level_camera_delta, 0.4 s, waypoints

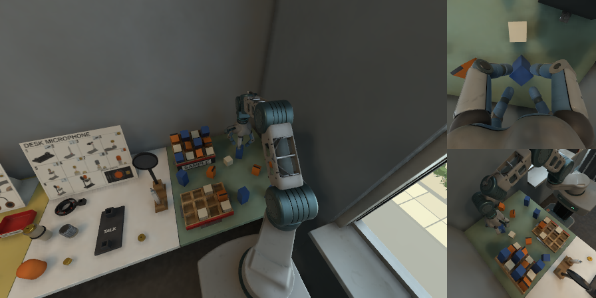R 98 664 693, 1 100 0, 22 0 98, 54, tips 0 -36 157, 36 0 158, 0 36 157, -37 0 157. Base. Camera 780, 0 72 70, 100 0 0

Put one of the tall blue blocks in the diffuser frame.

R499523500500501501478t500509500i489500499m500490499r511500499
